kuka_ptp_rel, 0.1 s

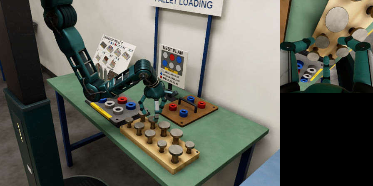R joints 65 19 109 35 -104 136, 308 -337 938, -1 1 -100, -100 6 1, 65, tips 0 -41 152, 35 20 152, -35 20 152. Torso joints 712. Base. Camera -387 -977 1511, 62 65 -45, 73 -68 1

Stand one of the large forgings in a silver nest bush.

PTP_REL {A1 0.57, A2 1.86, A3 -3.14, A4 -0.75, A5 1.66, A6 0.26}
GRIP(65.4)
